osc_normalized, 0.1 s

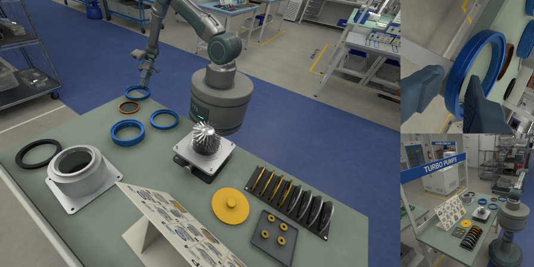R 273 -415 28, 65 51 -56, 45 34 83, 30. Base. Camera 740 572 647, -53 -49 -69, -74 66 10

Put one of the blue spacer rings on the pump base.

[-0.005, -0.003, 0.002, 0.073, -0.084, 0.001, 0.34, 0.000, 0.000, 0.000]
